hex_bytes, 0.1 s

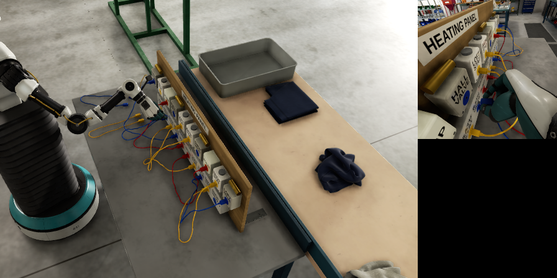R -169 1310 1403, 60 77 24, 37 0 -93, 3, tips 12 33 124, 16 58 125, 6 45 62, -10 43 56, -22 42 51. Base. Camera 1506, 3 72 69, 100 -4 0

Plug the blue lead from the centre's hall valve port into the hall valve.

7CA7E27A481C8067CEFFF800800800800800800800800800800800800800800800800800800
